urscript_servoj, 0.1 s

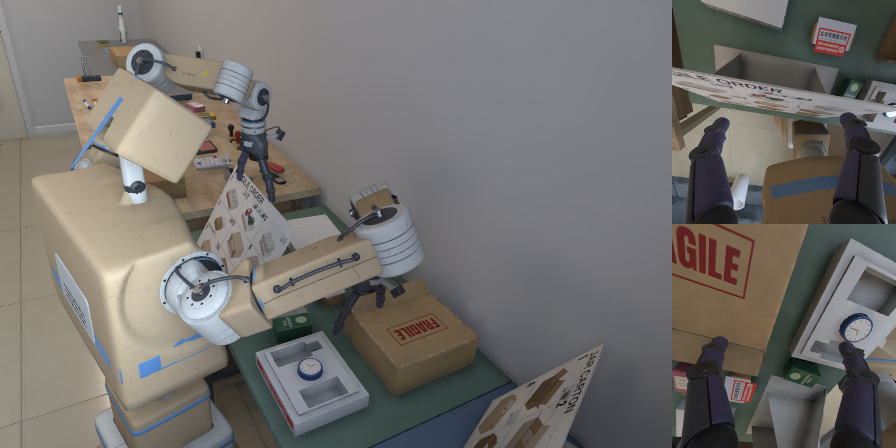R joints 123 35 -118 103 -70 27 -28, 391 -254 946, -6 10 -99, -99 -9 5, 126, tips 0 -75 146, 0 74 146. L joints 149 6 -118 88 -75 57 -105, 364 130 1127, 0 0 -100, 0 -100 0, 126, tips 0 75 146, 0 -74 147. Torso joints 453. Base. Camera -251 -855 1684, 59 64 -50, 76 -65 5
servoj([2.1441, 0.6046, -2.0656, 1.8048, -1.2239, 0.4739, -0.4841]) # right
rq_move(0) # right
set_thumb([0.000, -0.075, 0.146]) # right
set_index([0.000, 0.074, 0.146]) # right
servoj([2.6069, 0.1018, -2.0558, 1.5302, -1.3044, 1.0033, -1.8310]) # left
rq_move(0) # left
set_thumb([0.000, 0.075, 0.146]) # left
set_index([0.000, -0.074, 0.147]) # left
set_torso([0.453])
set_base([0.000, 0.000, 0.0000])

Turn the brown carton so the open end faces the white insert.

servoj([2.1044, 0.4495, -2.1160, 1.5085, -1.2442, 0.5177, -0.5231]) # right
rq_move(1) # right
set_thumb([0.000, -0.074, 0.146]) # right
servoj([2.6041, 0.1040, -2.0540, 1.5330, -1.3030, 1.0006, -1.8279]) # left
set_torso([0.454])
